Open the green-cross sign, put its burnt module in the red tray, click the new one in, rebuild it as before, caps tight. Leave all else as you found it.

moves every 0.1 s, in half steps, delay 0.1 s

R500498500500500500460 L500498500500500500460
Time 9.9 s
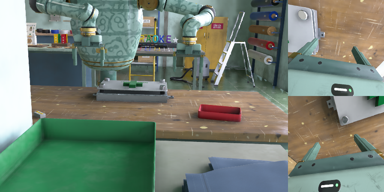C513 R439550604500600500599500488110e378484641 L552560633500600500599500489110e582492698

R489500504500524500460 L481498495500500500460
R473500510500564500460 L453496491500500500460e501478461
R462502512500588500471 L431492486498500500472e492510457
R460502513500592500500 L416490482e479554458
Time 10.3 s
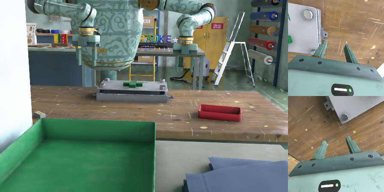C513 R436550605500600500591500460047e375485641 L546560632500600500599500489043e582490694

R461502516500592500500 L406490480
R459502515500598500500 L399488476
R456504514500604500500e457528519 L391488473
R453504516500608500500e458532521 L387488472
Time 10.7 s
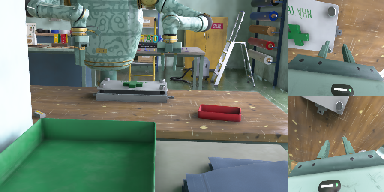C513 R428550608500600499545499411042e366489644 L526558627500600500599500489042e575503684

R455504516502610500500e460532522 L387488474
R455502516502610500500e460530523 L387488476
R455502516500608500500e462530524 L389488476
R453502516500608502500e460516523 L389486476
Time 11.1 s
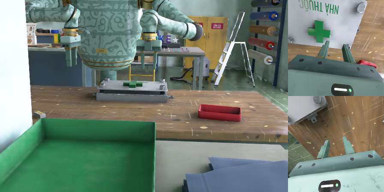C513 R418551611500600500468500405042e357495648 L503556622501600500599500488042e561514666

R455504516500608502500e462508522 L389488476
R455502516500608500500e460502522 L389488476
R455502516500608500500e460502523 L392488477
R458502515500608500500e466506523 L410490481
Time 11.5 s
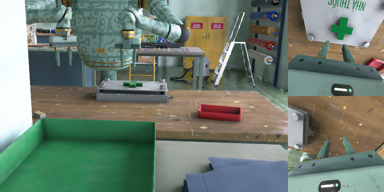C513 R408552614500600500411500455042e349498653 L479554617501600500599499488042e544517650

R462502512500602500500e472508522 L431492486
R477500509502564500500e482504514 L464496494
R493500504502526500500 L488498497
hold
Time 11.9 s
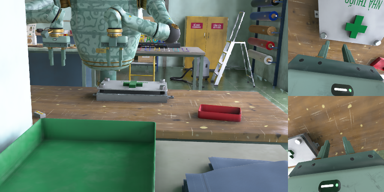C513 R402552616500600500401500512042e343499658 L467552614501600500599499488042e531516643

hold
hold
hold
L501498502
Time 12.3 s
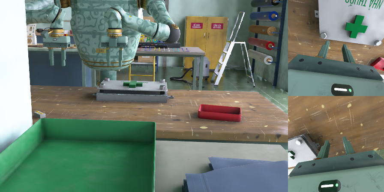C513 R402552616500600500401500512042e343499658 L467552614500600500599500488042e531516643

hold
hold
hold
B499502501
B496508502
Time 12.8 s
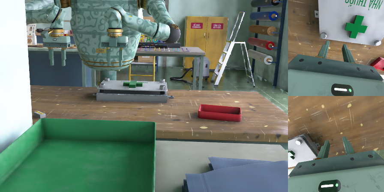C513 R402552616500600500401500512042e343499658 L467552614500600500599500488042e531516643

B492517504
B489526507
B485533509
B482539511
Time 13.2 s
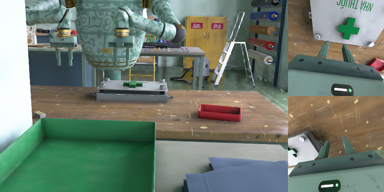C513 R412552618500600500401500511042e350499659 L477552617500600500599500490042e538516646

B481543512
B480544512
R502498500 B480543511
B481542511
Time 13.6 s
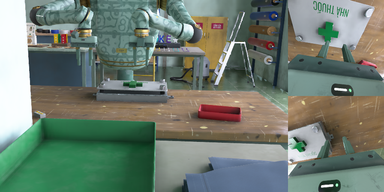C513 R434552623500600500400500507042e370499661 L500552624500600500600500493042e559516655

B483537510
B486530509
B490523506
B494514504
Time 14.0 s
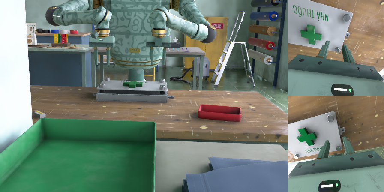C513 R452552628500600500400500505042e388499664 L518552631500600500600500496042e577516664

hold
hold
hold
hold
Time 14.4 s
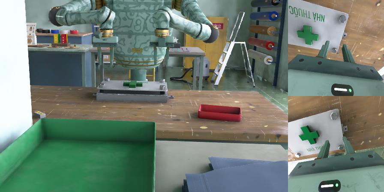C513 R455552628500600500400500504042e392499665 L520552632500600500600500497042e581516666

hold
hold
hold
Re499502498 Le503500495
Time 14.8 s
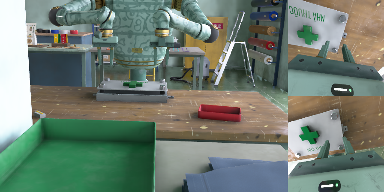C513 R455552628500600500400500504042e392499665 L520552632500600500600500497042e581516666

R500498500e497506495 L500498502e504502491
Re497510493 Le505504487
R500496500e496510493 L500496500e506504485
Re496512491 Le508504483
